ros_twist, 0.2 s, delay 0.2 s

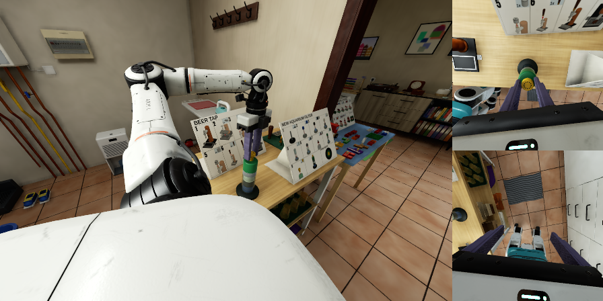R 371 41 374, 0 0 -100, 0 -100 0, 128. L 296 532 202, 0 0 -100, 86 50 0, 36. Base. Head 77 32. Camera 91 87 523, 20 82 -54, 97 -23 0

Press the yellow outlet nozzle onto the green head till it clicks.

right_twist: {linear: {x: 0.000, y: 0.000, z: 0.000}, angular: {x: 0.00, y: 0.00, z: 0.00}}
right_gripper: {position: 0.128}
left_twist: {linear: {x: 0.000, y: 0.000, z: 0.000}, angular: {x: 0.00, y: 0.00, z: 0.00}}
left_gripper: {position: 0.047}
cmd_vel: {linear: {x: 0.000, y: 0.000}, angular: {z: 0.00}}
head: {pan: 0.00, tilt: 0.00}
